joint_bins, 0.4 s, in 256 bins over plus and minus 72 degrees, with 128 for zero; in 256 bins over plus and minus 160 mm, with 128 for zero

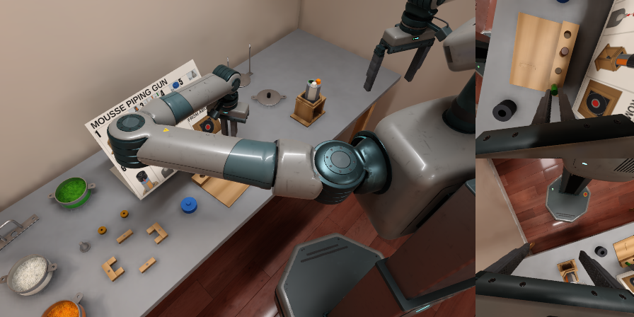R joints 107 31 -71 134 -60 99 -72, 361 -109 298, 0 0 -100, 0 100 0, 128. L joints 99 67 -107 124 88 -81 23, 479 362 74, -1 0 -100, 56 83 0, 17. Torso joints 691. Base. Camera -221 516 888, 59 -15 -79, -29 -96 -3

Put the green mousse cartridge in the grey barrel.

128 128 128 128 128 128 128 255 131 129 130 129 131 125 128 26 128 128 128 128
